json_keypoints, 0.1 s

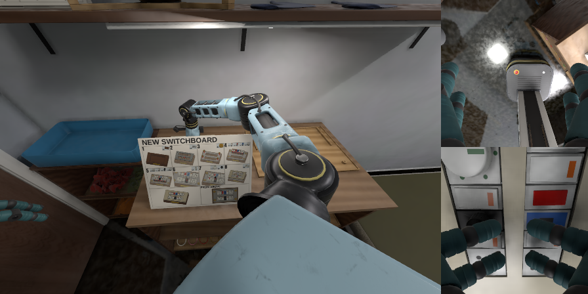R 536 -442 60, 0 1 -100, 62 -78 0, 21, tips 19 -19 109, 19 19 109, -19 18 109, -19 -17 108. L 522 142 272, 0 0 -100, 0 -100 0, 112, tips 19 66 131, 19 -66 131, -19 -66 131, -19 66 131. Base. Head -54 46. Camera 101 -68 624, 40 -57 -72, -81 -58 0
{"right": {"points": [535.8, -442.7, 180.3, 523.3, -426.0, 60.4, 549.0, -458.1, 60.3], "thumb": [18.6, -18.8, 108.5], "index": [18.6, 18.5, 109.2], "middle": [-18.6, 18.3, 109.2], "ring": [-18.6, -17.0, 107.9]}, "left": {"points": [521.9, 141.4, 391.8, 521.7, 75.7, 271.7, 521.7, 207.4, 271.9], "thumb": [18.6, 66.1, 131.0], "index": [18.6, -66.1, 131.0], "middle": [-18.6, -66.1, 131.0], "ring": [-18.6, 66.1, 131.0]}, "base": [0.0, 0.0, 0.000], "head": [-0.949, 0.799]}

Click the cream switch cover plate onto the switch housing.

{"right": {"points": [546.9, -431.0, 179.2, 533.4, -413.7, 59.2, 561.1, -448.1, 59.2], "thumb": [18.6, -22.1, 110.7], "index": [18.6, 18.6, 109.1], "middle": [-18.6, 18.4, 109.1], "ring": [-18.6, -17.1, 107.9]}, "left": {"points": [522.6, 141.4, 391.3, 522.4, 75.8, 271.2, 522.3, 207.5, 271.5]}, "base": [0.1, 0.0, 0.001], "head": [-0.946, 0.799]}
